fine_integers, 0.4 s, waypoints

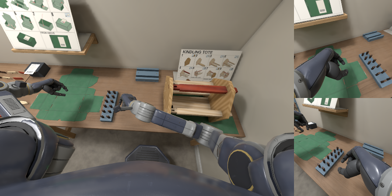R 352 172 1051, -7 53 -84, 96 26 8, 8, tips 15 30 124, 15 63 125, 6 44 74, -10 40 66, -22 39 60. L 415 517 1070, 0 -50 -87, -100 0 0, 9, tips 15 -30 125, 15 -63 126, 6 -44 75, -10 -40 66, -22 -39 60. Base. Head 4 60. Camera 99 6 1604, 50 3 -87, 6 -100 0
35231,17211,105080,-16132,-21568,-5606,833,1533,3013,12427,1528,6299,12518,631,4392,7436,-984,4034,6602,-2161,3905,5994,41545,51707,107032,19284,-19262,5180,851,1498,-2997,12458,1539,-6332,12566,617,-4364,7482,-980,-3989,6638,-2152,-3908,6017,0,0,0,612,10481

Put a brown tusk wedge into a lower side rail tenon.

33463,27893,95561,-18464,-18551,-6163,849,1544,2999,12430,1510,6354,12526,625,4376,7391,-987,4035,6606,-2142,3906,6004,41506,51559,107093,19272,-19275,5173,856,1503,-3010,12458,1523,-6367,12571,608,-4345,7517,-980,-3990,6650,-2133,-3917,6016,-8,11,4,584,10469
